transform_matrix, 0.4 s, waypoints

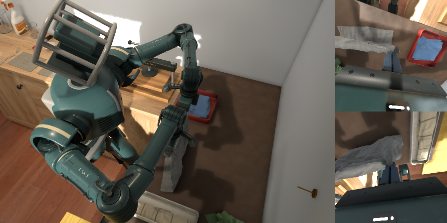R 368 -50 212, -8 0 -100, 1 -100 0, 3. L 368 156 212, -7 2 -100, 0 100 2, 2. Base. Camera 529 -540 1017, -21 63 -75, 95 33 1
right matrix: 0.997 0.008 -0.081 0.368 0.008 -1.000 -0.002 -0.050 -0.081 0.001 -0.997 0.212; gripper: 0.003
left matrix: -0.997 -0.002 -0.074 0.368 -0.003 1.000 0.015 0.156 0.074 0.016 -0.997 0.212; gripper: 0.002
base: 0.000 0.000 0.000

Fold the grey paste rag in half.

right matrix: 0.994 0.009 -0.108 0.400 0.009 -1.000 -0.002 -0.050 -0.108 0.001 -0.994 0.182; gripper: 0.005
left matrix: -0.996 -0.002 -0.090 0.400 -0.003 1.000 0.011 0.157 0.090 0.012 -0.996 0.182; gripper: 0.000
base: -0.001 0.000 0.000
